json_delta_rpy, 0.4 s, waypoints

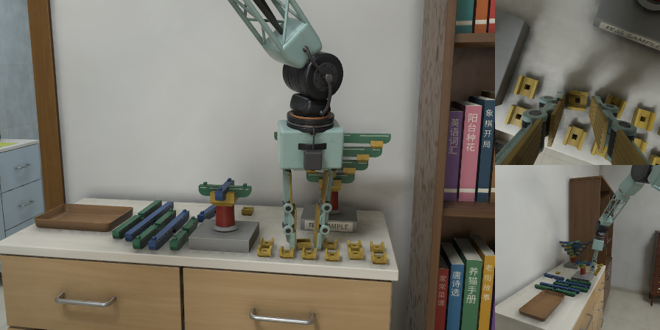R 747 -596 31, 16 4 -99, 22 -98 0, 39. Camera -260 -678 378, 96 19 -19, 20 -98 -1

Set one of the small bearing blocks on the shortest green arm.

{"arm": {"position": {"x": 0.1, "y": 0.2, "z": -3.0}, "rotation": {"roll": -0.1, "pitch": -0.1, "yaw": 0.0}, "grip": 0.00}}
